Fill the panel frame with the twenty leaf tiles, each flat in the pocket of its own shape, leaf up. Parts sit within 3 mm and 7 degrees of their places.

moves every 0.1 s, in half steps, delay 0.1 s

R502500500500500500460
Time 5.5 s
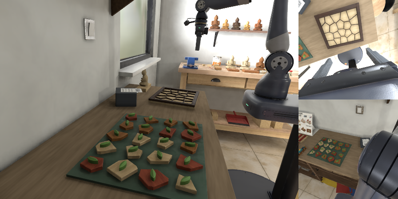C518 R570514534500600500527500596110e641433495

R496500490500502500460
R487500474500506500460
R475502451500512500460
R462506425500518500460
R454510405500520500460
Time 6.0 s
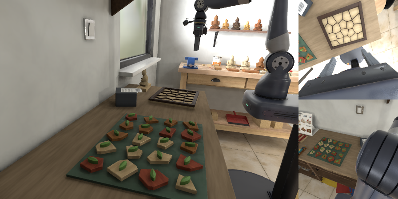C518 R566515526500600500533500594078e640433494

R452514393500522500460
R453518391498524502460
R455520391498524502500
R457518391498524500500
R461518387498524500500
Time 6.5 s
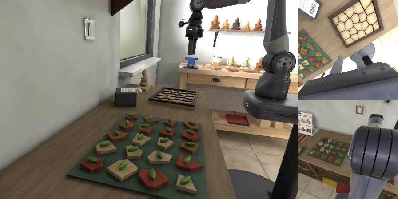C518 R553519497500600500553499585033e633434489

R465514385500524502500
R467508385500524502500
R471506383498524500500
R475508387498524500500
R479514384498524502500
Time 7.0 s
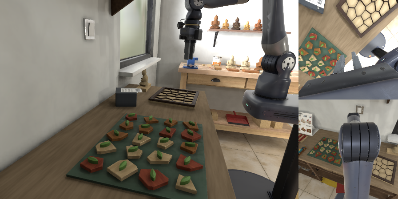C518 R543523466501600501571499571024e624438480

R483522384498524502500
R487532388498524500500
R491542390498522500500
R496552396498522500500
R500562400498520500500
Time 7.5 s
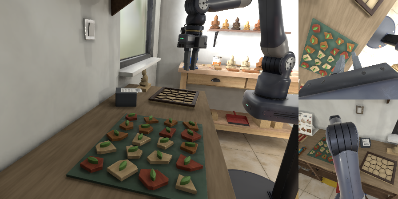C518 R539531434500600500585499553024e614444467

R502572408498518502500
R504580418500516502500
R504590432500514500500
R505594448498512500500
R505586466
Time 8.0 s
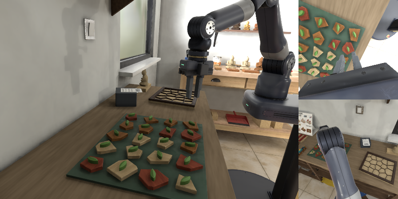C518 R540553412501600501592499539024e605456453

R504572482498504502500
R502552492
R502534498
R502518502
R502504502500500500500
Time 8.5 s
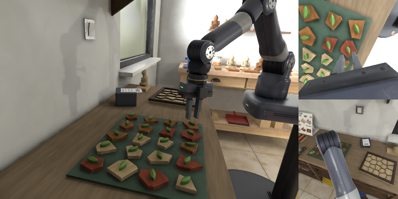C518 R540570407500600500593500536024e599464447

hold
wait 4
R502498502
R502496504
hold
R502498502
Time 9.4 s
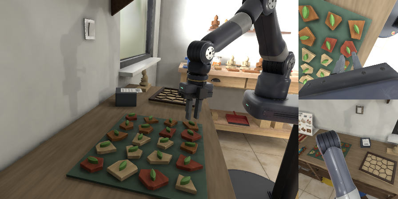C518 R540569408500600500593500536024e599464447

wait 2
R502506500500498500500
R502518498500496500500
R502532498500494500500
R502544500500494500500
R502546500
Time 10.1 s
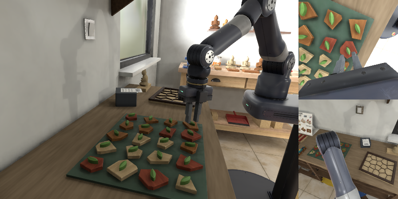C518 R540573407500600500592500539024e598466446

R502538500
R502526502
R502518502
R502508502
hold
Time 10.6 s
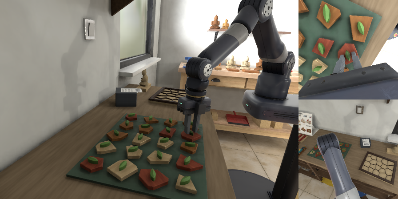C518 R540583407500600500592499540024e595471444

hold
hold
hold
R502498502500500500476
hold
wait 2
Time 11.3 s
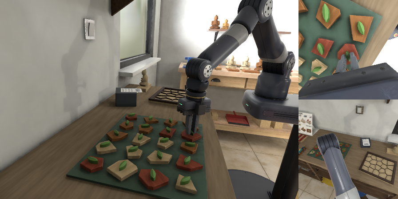C518 R540583407500600500592500540013e595471444

hold
R500500500
R500496500
R502478502
R502458508498496500500
R507438536498484500500
R512434568500472500500
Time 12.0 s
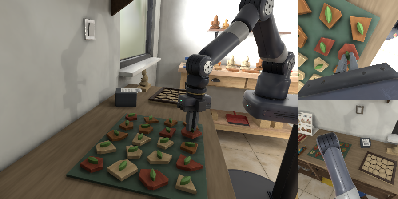C518 R540579408500600500591500541012e596469445

R514450598500462500500
R517478616502454500500
R517494624502450500500
R517498624502448500500
R517498624500448500500
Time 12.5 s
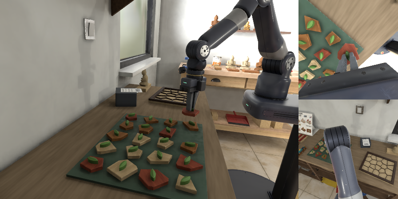C518 R544569437500600500566500575012e603453464

R517498624500448500500
R519498624502450500500
R519498624502450500500
R517500626502448500500
R517500624502448500500
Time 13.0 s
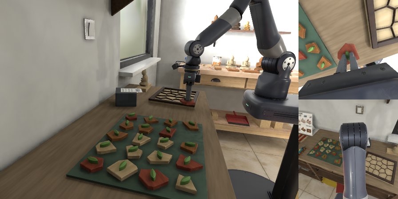C518 R549569471500600499524501597012e606448480

R517498624500448500500
R517498624500448500500
R517498624502450500500
R517498626502448500500
R517498624502448500500
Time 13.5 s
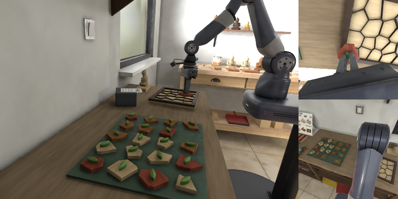C518 R553569504500600499475501597012e608447497

R517500624502450500500
R517500624502448500500
R515500622502448500500
R515502620502450500500
R514506608500456500500
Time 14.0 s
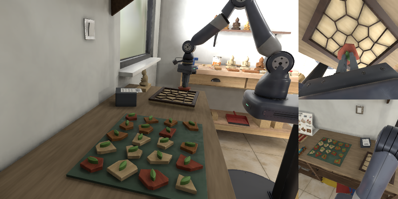C518 R557569535500600500436500577012e609449510

R512514586500464500500
R510522566502472500500
R505522540502484500500
R502520518502492500500
hold
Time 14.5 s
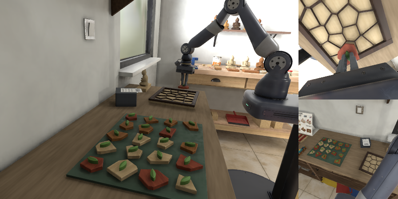C518 R560573556501600500416501555012e608455522

R502502500
hold
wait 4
R500498498
hold
hold
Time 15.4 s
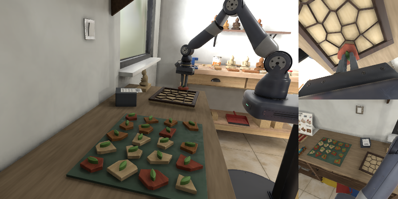C518 R560575556500600500416500554012e608456522

R502502500
R500512500
R498522500
R498526500
R500526498
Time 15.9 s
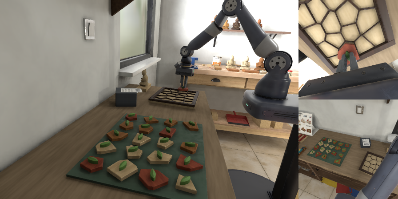C518 R559577556500600500416500554012e606457523

R502518500500500502500
R502510500
R500506498
R500504498
hold
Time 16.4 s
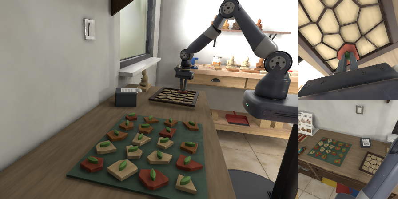C518 R559582556500600500416500554012e605459524

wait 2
R500502498498500500512
hold
R502500500
hold
R502488500
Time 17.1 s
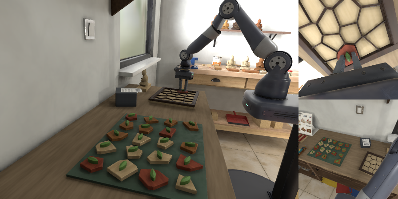C518 R559582556500600499416501554024e604460525

R500470498
R499454476500494500500
R495446436500486500500
R492458402500478500500
R489478382500474500500
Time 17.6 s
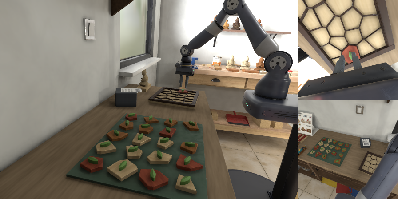C518 R558574550500600500413500549024e608454519

R489494374500472500500
R489498374500470500500
R489498374500470500500
R489498372498472500500
R489500374498472500500
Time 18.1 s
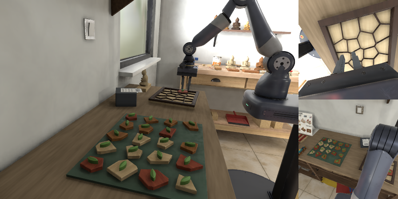C518 R555571513500600501402500522024e607447497

R489500376498472500500
R489500372498472502500
R489498372498472502500
R487498372498470500500
R487500374498470500500
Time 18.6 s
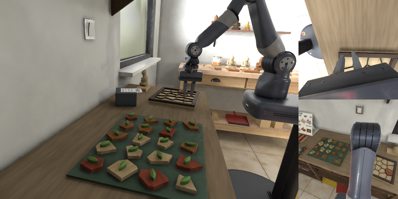C518 R551571478500600500400500495024e606448481

R487500374498472500500
R487498374498472500500
R489500376500472500500
R489502380500472500500
R490508398498476500500
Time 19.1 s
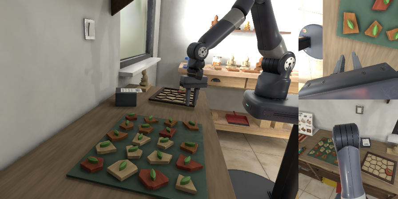C518 R548571444500600501405500469024e603453463

R492518420498482500500
R495522446498488500500
R497522470498494500500
R500516488
R502506498
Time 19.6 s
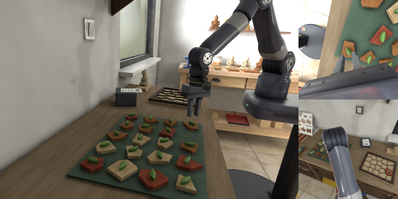C518 R546576428500600500410501457024e600458456

hold
hold
hold
hold
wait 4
R500506504500488500500
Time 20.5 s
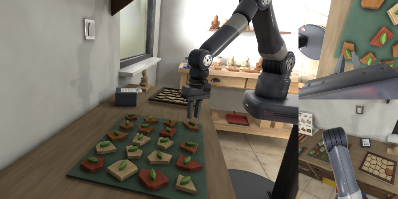C518 R546577427500600500410500457024e600459455

R500514506500480500500
R500522504500482502500
R502528504500488502500
R502522502500494500500
R500514502
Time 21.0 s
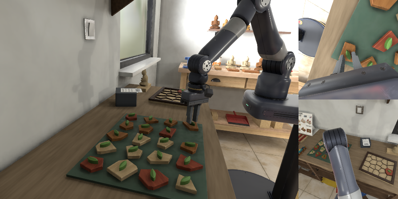C518 R546582428500600500416500445024e598461455

hold
R502500502
hold
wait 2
R502498500500498500476
hold
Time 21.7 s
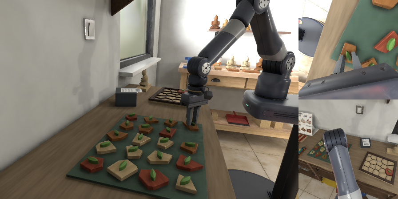C518 R546584428500600500416500445024e597462454

hold
hold
hold
hold
R502490502
R500472502
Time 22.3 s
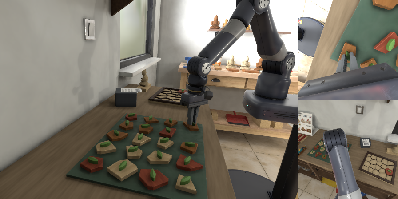C518 R546583428500600500417500445012e597462454

R498450518500514500500
R497432548500534500500
R496436582500556500500
R492462606500574500500
R491486620500584500500
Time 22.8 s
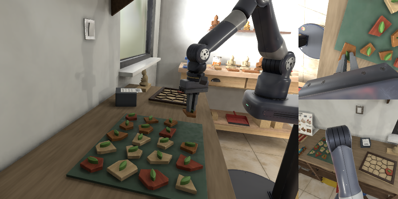C518 R545571437500600500406500466012e602454462

R491496626500588500500
R491498626500588500500
R491498624502586500500
R491500626502588500500
R491500624500588500500
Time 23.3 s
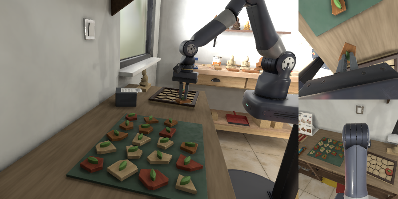C518 R542569471500600500411500546012e602451479

R491500624500588500500
R491498626502588500500
R491498622502586500500
R489498622500588500500
R491500624500588500500
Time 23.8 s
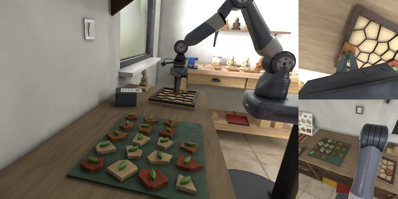C518 R539569505500600500474500597012e600452495

R491500624502586500500
R491498622502586500500
R491498622500588500500
R491500620500586500500
R491504616502582500500
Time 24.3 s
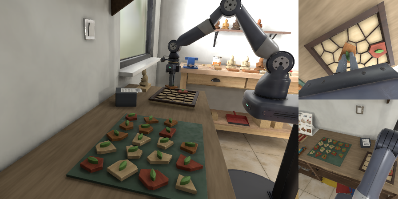C518 R536569539500600499555501584012e598459512

R492510600502572500500
R496518578502556500500
R497522554500538502500
R499522528500520502500
R500514510502510500500
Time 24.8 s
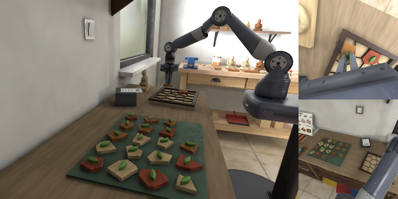C518 R534574564500600499593500537012e595471526

R502506502
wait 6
R502498498
hold
R502498498
hold
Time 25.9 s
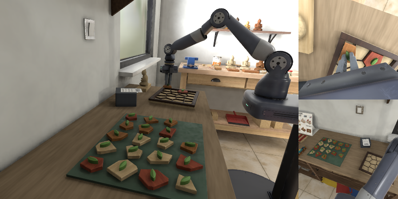C518 R534575564500600500594500534012e595471526

hold
R502510498500498502500
R502522498
R502526500
R502524500
R502518500
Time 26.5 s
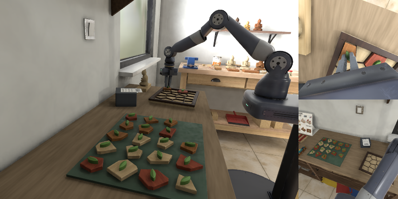C518 R534580564500600500594500535012e594473527

R502510500
R502504500
hold
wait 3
R502500498500500500512
hold
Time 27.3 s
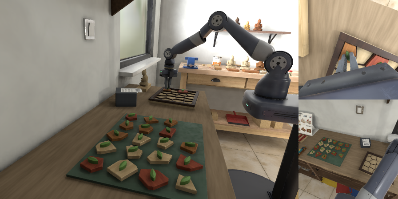C518 R534582564500600500594500535012e593475528

R502500500
hold
R502490500
R502476500
R502458500
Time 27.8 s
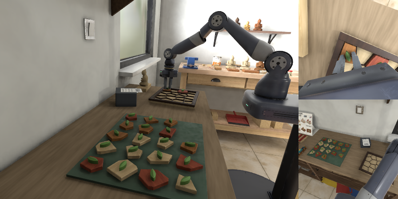C518 R534582564500600500594500535024e593474527

R502436500
R502434498
R502448500
R500472500
R502488500
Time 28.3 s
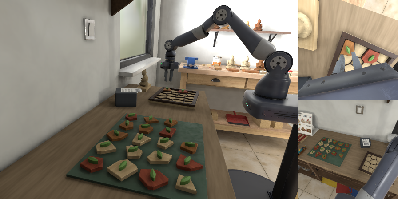C518 R534568564500600500594500535024e597468525

hold
hold
hold
B500502500
B500509500
B500519500
